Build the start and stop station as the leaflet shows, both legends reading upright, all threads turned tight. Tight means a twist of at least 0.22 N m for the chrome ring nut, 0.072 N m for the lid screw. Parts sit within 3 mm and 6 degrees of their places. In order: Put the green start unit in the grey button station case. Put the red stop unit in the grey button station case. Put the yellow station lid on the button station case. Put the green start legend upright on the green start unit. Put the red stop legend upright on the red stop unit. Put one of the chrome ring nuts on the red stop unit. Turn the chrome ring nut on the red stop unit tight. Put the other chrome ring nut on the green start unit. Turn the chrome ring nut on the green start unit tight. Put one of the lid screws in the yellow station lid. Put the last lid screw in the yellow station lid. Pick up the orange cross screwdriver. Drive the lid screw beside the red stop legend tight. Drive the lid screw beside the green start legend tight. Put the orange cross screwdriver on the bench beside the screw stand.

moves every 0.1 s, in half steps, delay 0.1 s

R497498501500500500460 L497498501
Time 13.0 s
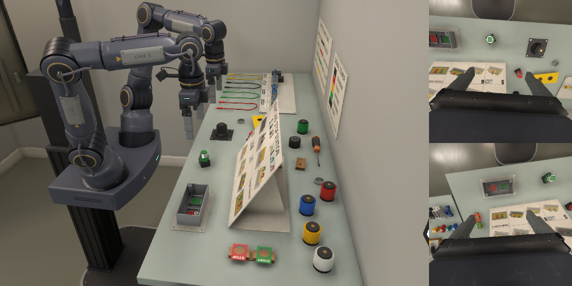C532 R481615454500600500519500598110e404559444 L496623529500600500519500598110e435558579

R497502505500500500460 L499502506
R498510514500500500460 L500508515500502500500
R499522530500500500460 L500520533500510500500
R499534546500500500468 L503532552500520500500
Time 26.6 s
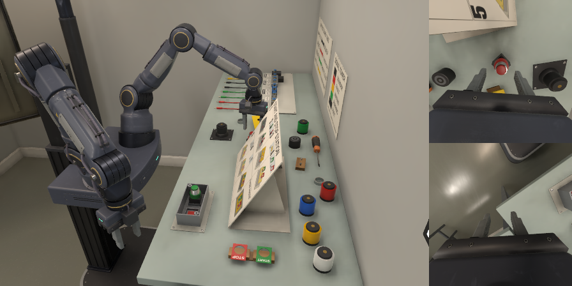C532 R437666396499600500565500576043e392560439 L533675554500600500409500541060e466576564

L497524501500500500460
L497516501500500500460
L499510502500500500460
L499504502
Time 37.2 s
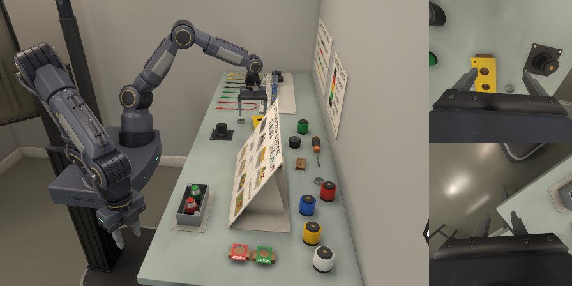C532 R437666396499600500565500576043e392560439 L537668580500600500400500503098e466576573

L548524564500494500500
L531528543
L515526520
L502516505
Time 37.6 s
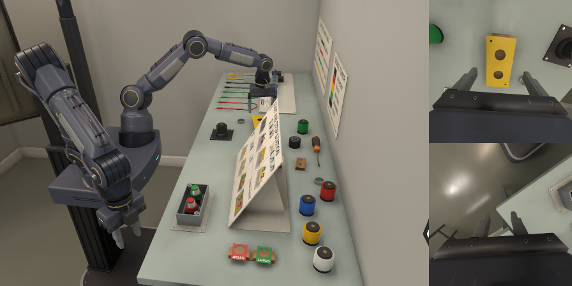C532 R437666396499600500565500576043e392560439 L547673594499600500400499498098e476587578

L498506499
hold
hold
L497508501
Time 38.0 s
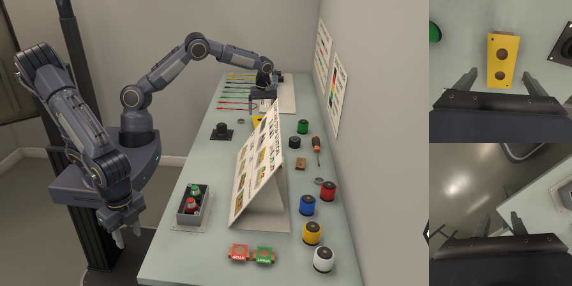C532 R437666396499600500565500576043e392560439 L548676595500600500400500498098e477588578

L497520501
L497538503501498498500
L497546503
L495544502
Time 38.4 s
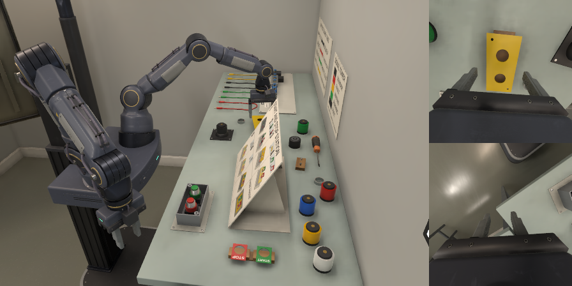C532 R437666396499600500565500576043e392560439 L548681595500600500400500497098e478590578

L497536501
L497524501
L498514499
L498506499
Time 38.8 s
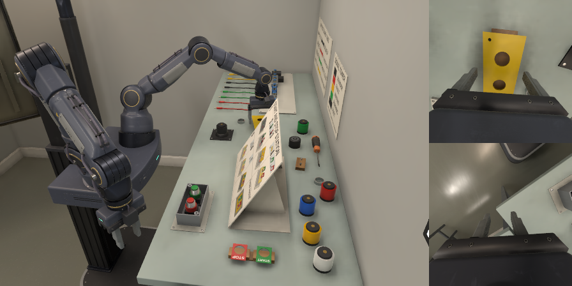C532 R437666396499600500565500576043e392560439 L547688595500600500400500497098e480592578

hold
hold
L499498502500500500472
hold
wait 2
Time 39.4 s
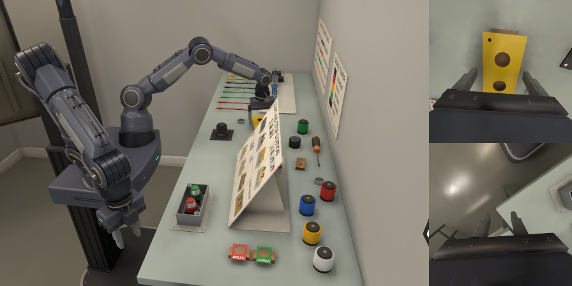C532 R437666396499600500565500576043e392560439 L548689595500600500400500497098e480593578

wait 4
L498498499500500500495
hold
hold
hold
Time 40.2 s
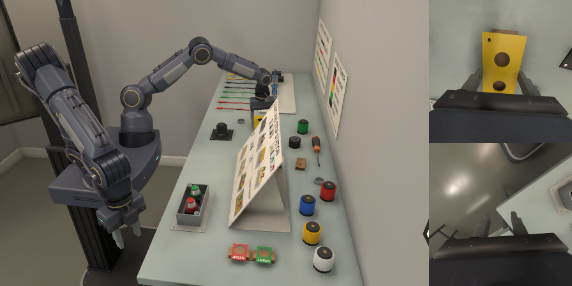C532 R437666396499600500565500576043e392560439 L548689595500600500400500497075e480593578

L497488501
L497474501
L495450497
L489432491
L472424474500502500500
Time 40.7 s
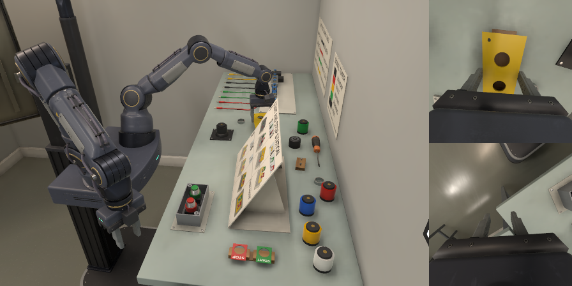C532 R437666396499600500565500576043e392560439 L547684595500600500400500497075e478591578

L455430455
L438448438500502500500
L426466426500504500500
L419482418
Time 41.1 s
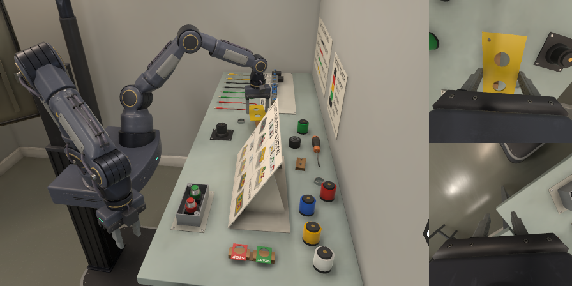C532 R437666396499600500565500576043e392560439 L539670586501600501400501498075e469578574

L419492418499504502500
L419498418499504502500
L420500419499504502500
L419498418500504500500
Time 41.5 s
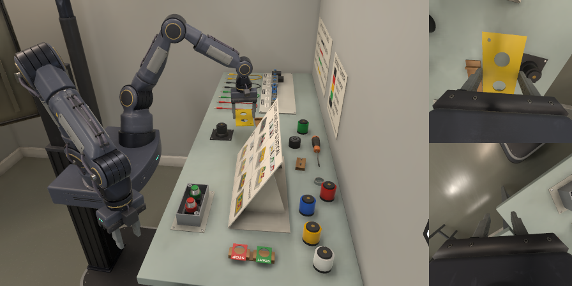C532 R437666396499600500565500576043e392560439 L523668569501600500400501501075e456568570

L420498417500504500500
L424498416500504500500
L427500411499504502500
L433498407497504501500
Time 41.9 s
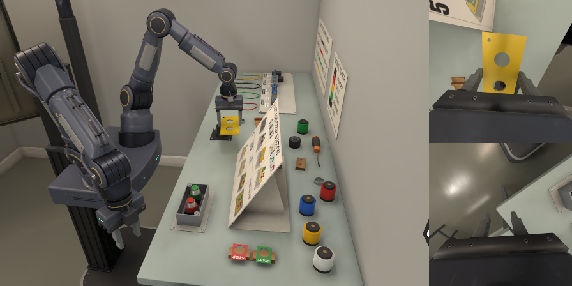C532 R437666396499600500565500576043e392560439 L507668552501600501400501504075e445562566

L441498404497504501500
L446498398500504500500
L451498396500504500500
L461496394500506500500
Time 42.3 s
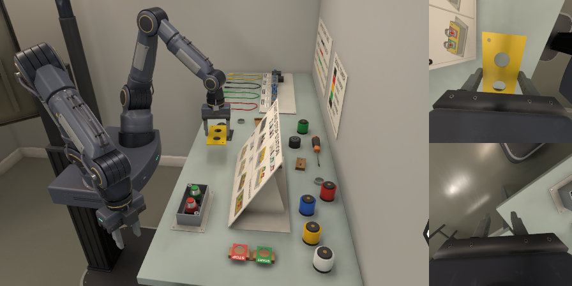C532 R437666396499600500565500576043e392560439 L494668532501600500400501507075e439560559

L466496392
L471498390497504501500
L474498389497504501500
L475496392500504500500
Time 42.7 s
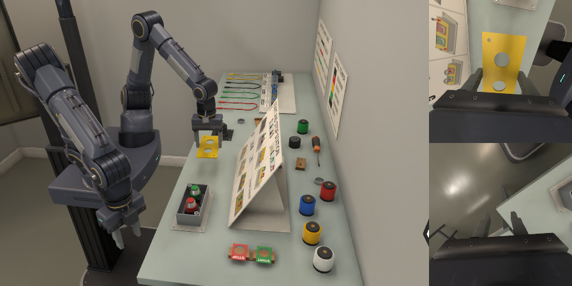C532 R437666396499600500565500576043e392560439 L487668509500600500401500510075e437561547

L476496390500504500500
L474498389498504499500
L473498391498504499500
L475498392498504499500
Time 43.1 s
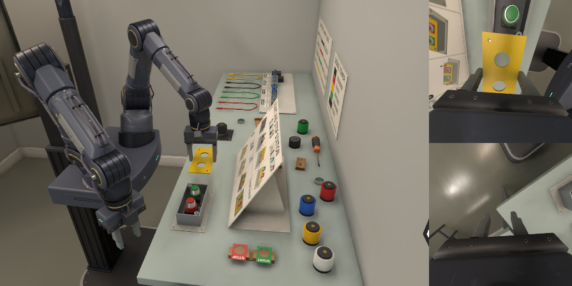C532 R437666396499600500565500576043e392560439 L481667486500600500401500513075e435566533

L476500394498504499500
L477504401
L480508414500502500500
L484516435
